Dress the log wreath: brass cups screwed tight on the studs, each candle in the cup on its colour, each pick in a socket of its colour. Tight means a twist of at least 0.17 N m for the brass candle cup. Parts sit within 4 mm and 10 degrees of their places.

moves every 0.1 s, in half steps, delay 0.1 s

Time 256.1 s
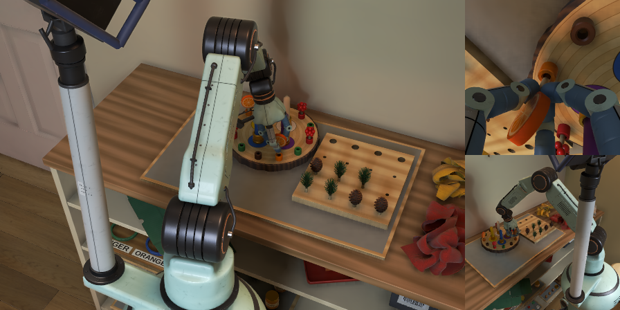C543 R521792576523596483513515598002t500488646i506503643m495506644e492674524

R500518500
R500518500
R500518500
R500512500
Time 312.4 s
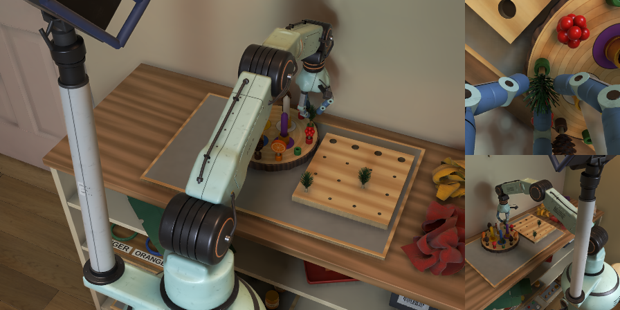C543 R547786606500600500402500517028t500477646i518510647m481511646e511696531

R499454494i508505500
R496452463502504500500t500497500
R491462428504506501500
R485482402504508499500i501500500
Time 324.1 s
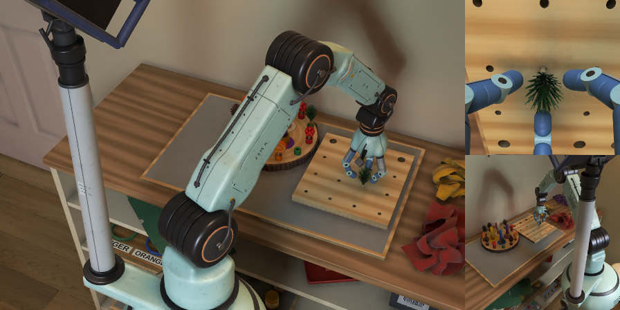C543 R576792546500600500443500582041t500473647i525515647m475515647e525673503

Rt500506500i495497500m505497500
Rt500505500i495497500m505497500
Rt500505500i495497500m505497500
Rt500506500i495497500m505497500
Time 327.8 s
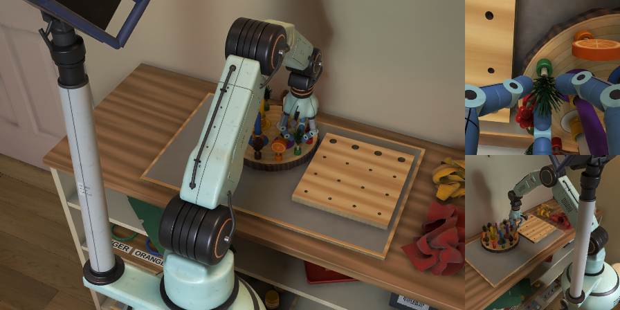C543 R536786580499600501432499573025t500482646i519511646m482511646e505671517

R500504500t500502499i497498499m503498499
R500500500t500499500i501500500m499501500
Rt500497500i503502500m497502500
R500496500t500495500i504502500m496502500
R500478500t500486500i511506500m490506500
R503456496t500489500i507504500m492505500
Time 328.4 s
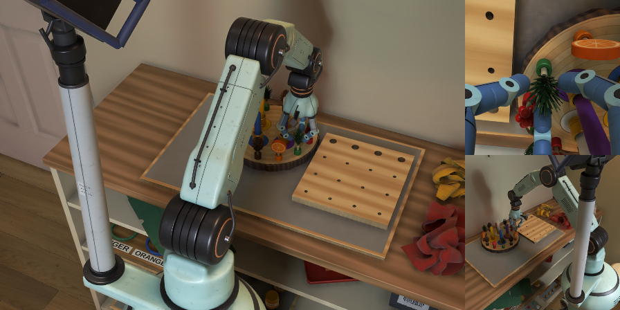C543 R536786580499600501432499573031t500478646i522512646m479512646e505671517

R514438478500504500500m495503500
R525430457500508500500t500498500i501501500
R533432443500512500500
R539440431498516500500
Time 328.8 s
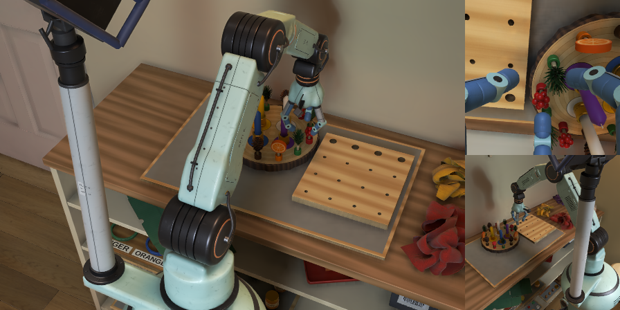C543 R539772573499600501435499576050t500467646i528516646m472517646e504664510

R544446426498516500500
R544450426498516500500
R544454426498518500500
R542464430498518500500
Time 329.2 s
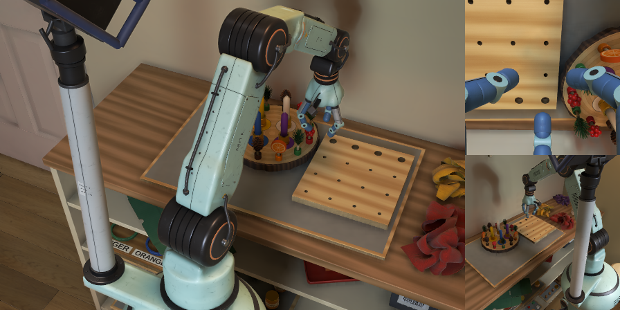C543 R549760557500600501445499584050t500467646i528516646m472517646e504656498

R533484445498514500500
R522502463498508500500
R511506483498504500500
R505502497
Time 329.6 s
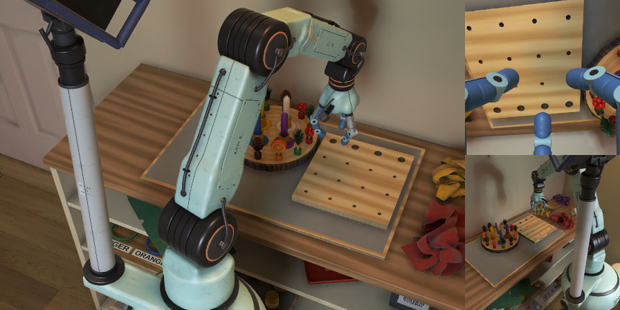C543 R555757547500600500453499588050t500467646i528516646m472517646e504652491

hold
hold
hold
hold
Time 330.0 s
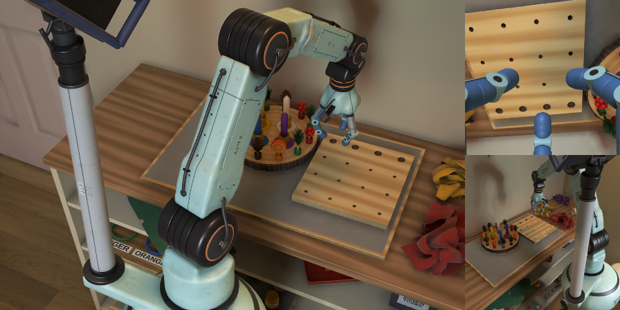C543 R555757546500600500453500588050t500467646i528516646m472517646e504652491

hold
hold
hold
hold
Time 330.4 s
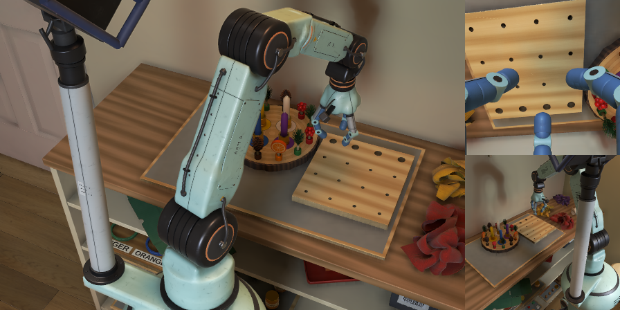C543 R555757547500600500453500588050t500467646i528516646m472517646e504652491

done
